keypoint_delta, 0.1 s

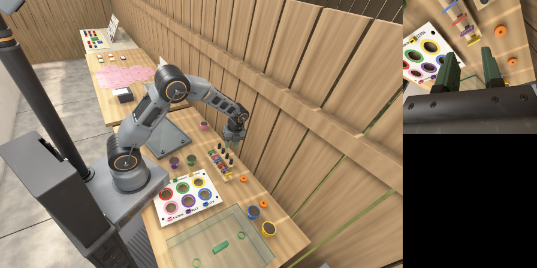R 188 672 674, 0 100 0, 99 0 12, 34. Base. Camera 1691, 4 67 74, 100 -6 0

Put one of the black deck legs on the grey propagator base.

R520552522501500491497500510 B500500500
